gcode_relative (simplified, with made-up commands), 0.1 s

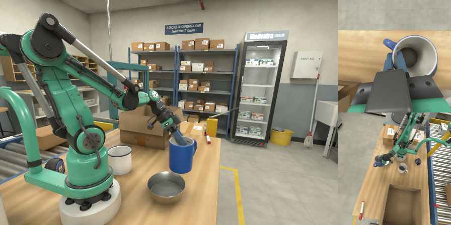R 211 -190 139, 13 -60 -79, -98 -21 0, 9. Camera -271 -300 355, 92 31 -23, 32 -95 3

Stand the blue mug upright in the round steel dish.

G91 G1 X-16.9 Y6.6 Z-2.2 A0.1 B0.2 C-4.7 S0.0
